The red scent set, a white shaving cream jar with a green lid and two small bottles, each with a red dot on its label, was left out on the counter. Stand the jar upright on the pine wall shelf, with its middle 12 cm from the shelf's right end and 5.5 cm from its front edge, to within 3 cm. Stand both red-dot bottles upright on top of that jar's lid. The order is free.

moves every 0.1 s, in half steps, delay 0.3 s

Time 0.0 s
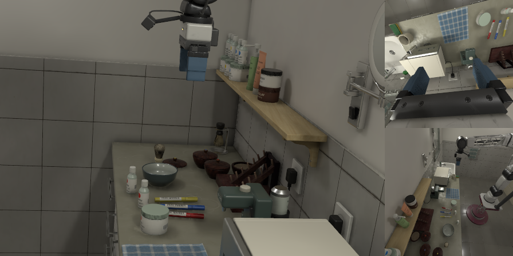C515 R504550547500600500484500599094e353492507

hold
R497508506500500498500
R493520515501500496500
R489536527501500494500
R483550538501500492500
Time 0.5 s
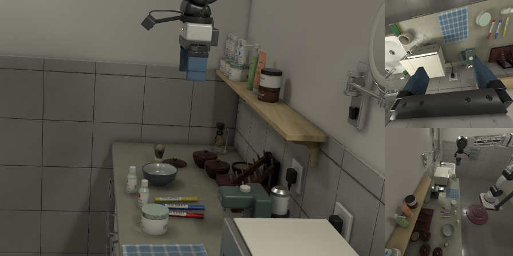C515 R504551547501600500484500599094e353492507

R479564549502500488500
R476576559503500484500
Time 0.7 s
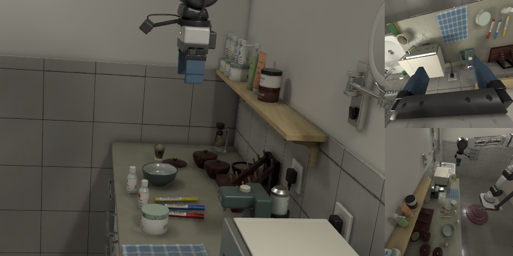C515 R503554550503600500484500599094e352492508

R473584562503500484500
R471584564503500484500
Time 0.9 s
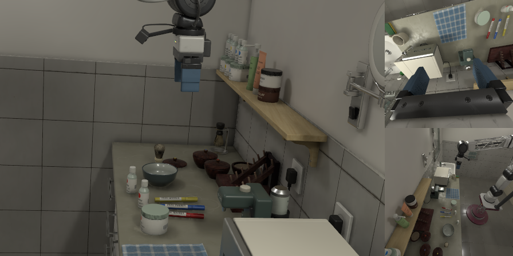C515 R501559553505600501484500599094e351492508

R470586566503500482500
R472586566503500482500
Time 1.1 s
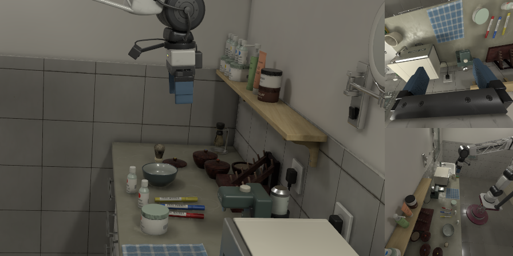C515 R499568560511599502484500599094e348492508

R472586566505500485500
R473588564505500485500
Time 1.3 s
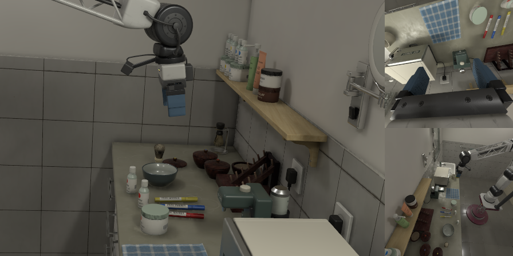C515 R495579569519598502484501599094e346493509

R473586562503500480500
R473588560504498478500
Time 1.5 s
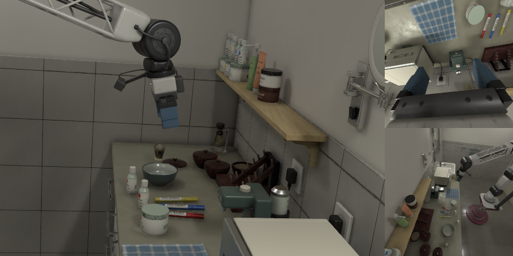C515 R492589576525597504484500599094e345493509

R474592558503498482500
R476596557502500486500
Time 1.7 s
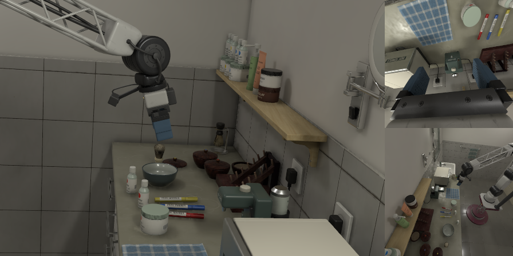C515 R489598583531595505484500599094e345494511

R477598553502500490500
R478596547
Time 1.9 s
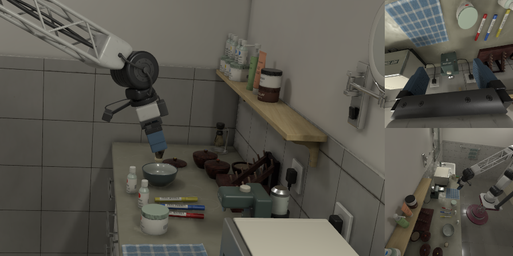C515 R486608589538592506484500599094e346495513

R479594541
R482588535
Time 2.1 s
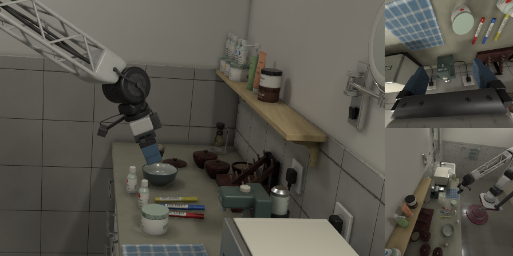C515 R485616593541591506484501599094e348496514

R487576528
R490566523
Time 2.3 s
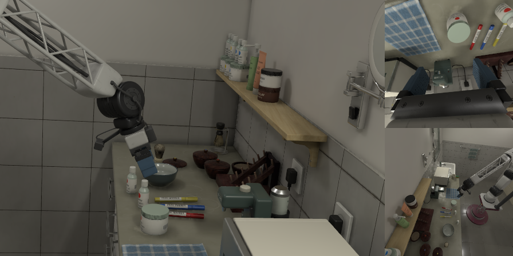C515 R482626598542591506484501599094e351498518

R493550517
R494538511
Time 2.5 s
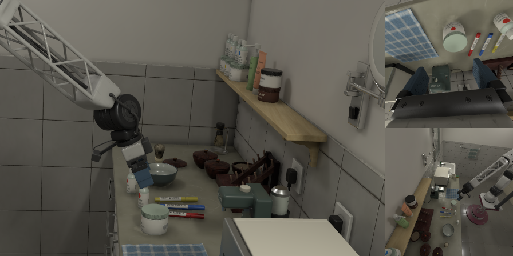C515 R480637603542591506484501599094e357501523

R497522508
R497508504
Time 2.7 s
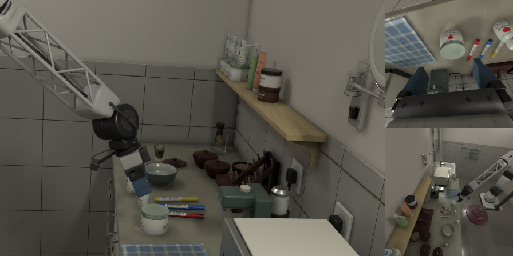C515 R479643605542591506484501599094e360502526

hold
hold
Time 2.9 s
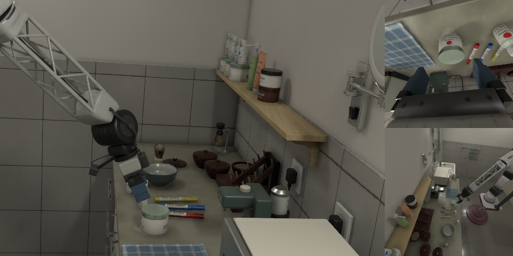C515 R479645605542591507484500599094e361503527

R502502500
R506514503
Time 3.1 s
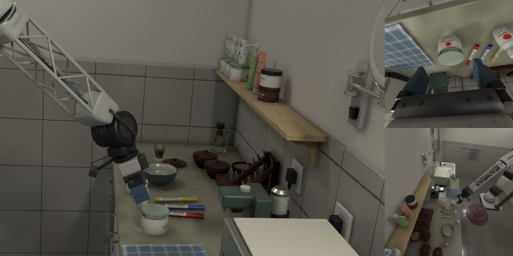C515 R479646606542590507484500599094e361503527

R511528506
R521544508502500502500
R527552509
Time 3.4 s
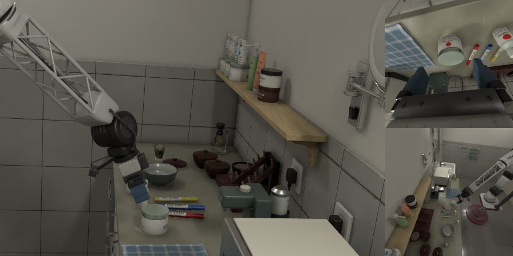C515 R479646606542590507484500599094e362504528

R531556507
R532554505
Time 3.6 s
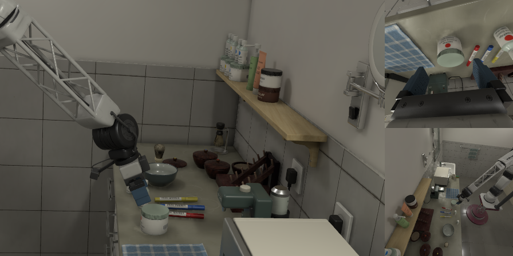C515 R480650606542591507484500599094e366505530

R526548504
R522540504
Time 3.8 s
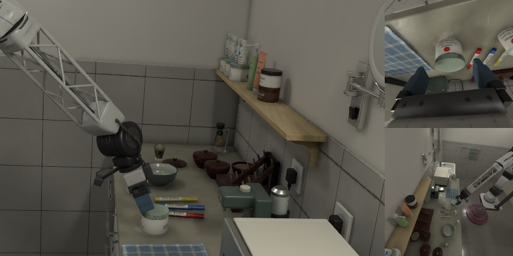C515 R484656607541591507484500599094e371508534

R516526503
R510518502
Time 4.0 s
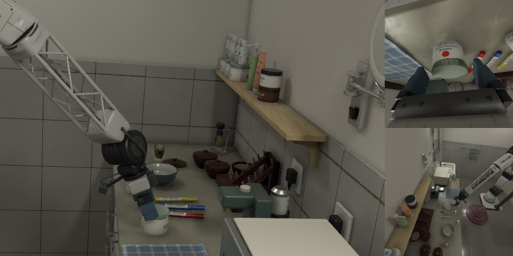C515 R487662608541591507484500599094e375511537

R506508501
hold
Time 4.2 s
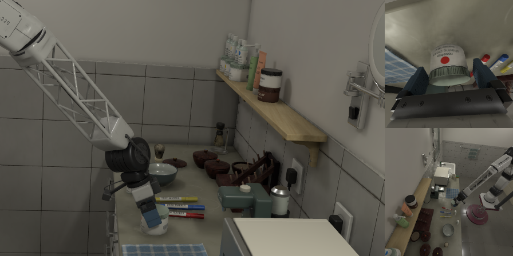C515 R489665608541591507484499599094e378512538

R500500500
hold
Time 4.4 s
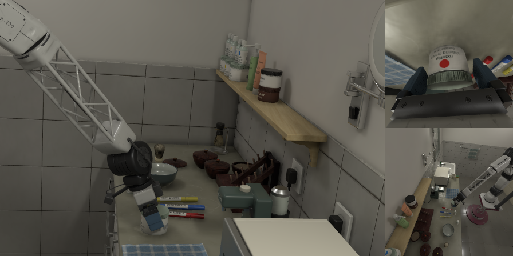C515 R490667608541591507484499599094e378513538

R500500500500500500475
hold
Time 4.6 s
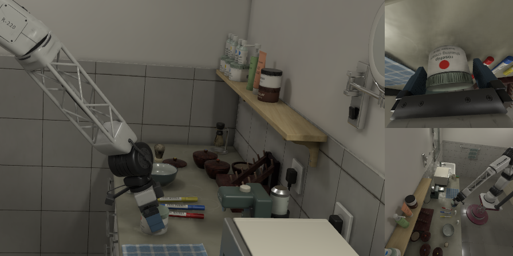C515 R490667608541591507484499599094e379513539

hold
hold
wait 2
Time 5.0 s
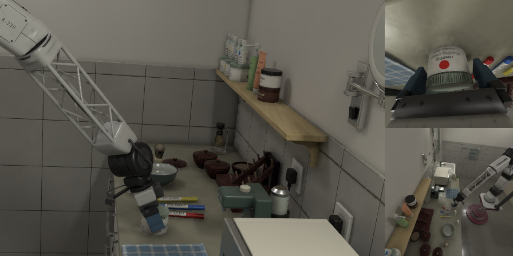C515 R490667608541591507484499599090e379513539

R500498500
R500486500500500500492
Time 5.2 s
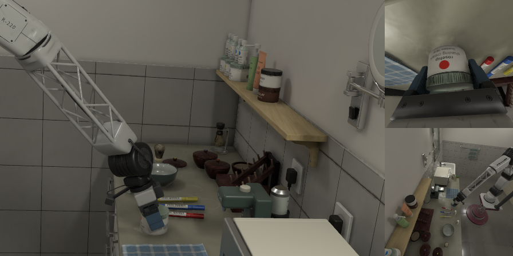C515 R490667608541591507484499599076e379513539

R500468500
R500446500
R500428502
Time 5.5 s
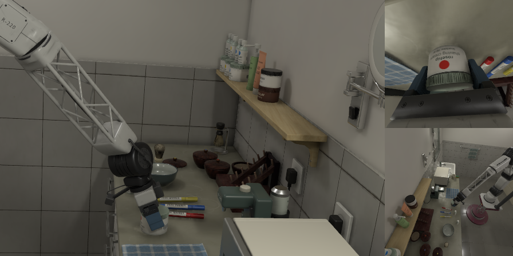C515 R490667608541591507484499599076e378512538

R504408503
R510396502
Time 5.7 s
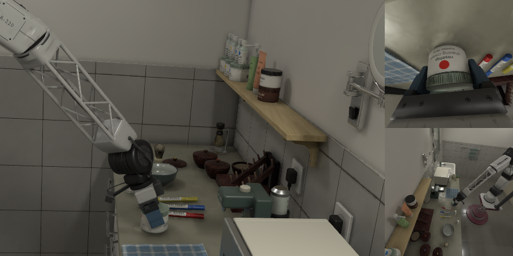C515 R490663608541591507484499599076e376510537

R520390503
R530392505
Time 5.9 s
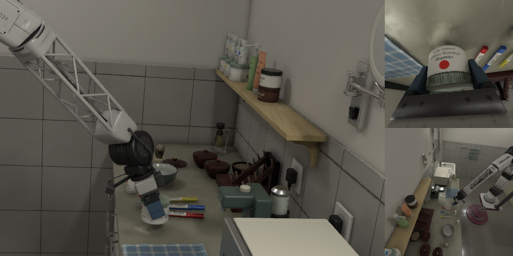C515 R490655609541591507484499599076e372507534

R541396507
R551398509
